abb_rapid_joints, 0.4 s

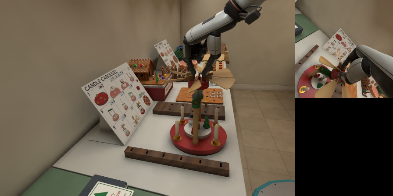R joints -1 -3 117 -60 47 42, 597 -98 305, -1 -25 -97, 89 -44 10, 5, tips 22 46 176, 22 84 178, 9 60 103, -14 56 91, -30 54 82. Torso joints 536. Base. Camera 767 499 485, 3 -91 -41, -100 1 -10
MoveAbsJ [-1.0,-3.0,117.1,-59.8,46.9,41.6], vmax, fine, tool0;
g_MoveTo 4.8;
Set_thumb [21.7,45.7,176.5];
Set_index [22.3,84.1,178.5];
Set_middle [9.4,59.7,102.5];
Set_ring [-13.9,55.9,91.0];
Set_little [-30.3,54.2,82.2];
Set_torso [536.0];
Set_base [0.0,0.0,0.0];

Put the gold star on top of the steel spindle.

MoveAbsJ [10.8,-10.0,118.5,-43.6,41.2,22.1], vmax, fine, tool0;
g_MoveTo 3.0;
Set_thumb [21.4,47.6,176.5];
Set_index [22.2,84.1,178.5];
Set_middle [9.2,61.1,105.2];
Set_ring [-13.9,56.9,93.7];
Set_little [-30.0,55.8,84.9];
